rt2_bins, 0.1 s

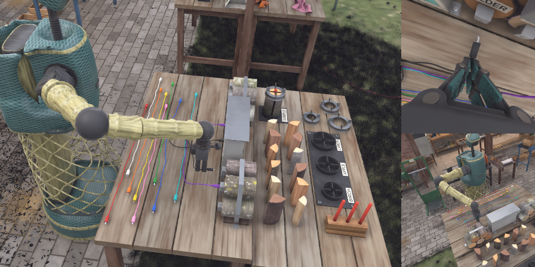R 749 -427 88, -1 1 -100, -6 -100 -1, 5. Base. Camera 710 -1628 1405, 2 74 -68, 100 2 5

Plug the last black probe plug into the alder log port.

0 130 127 122 128 128 127 255 128 128 128
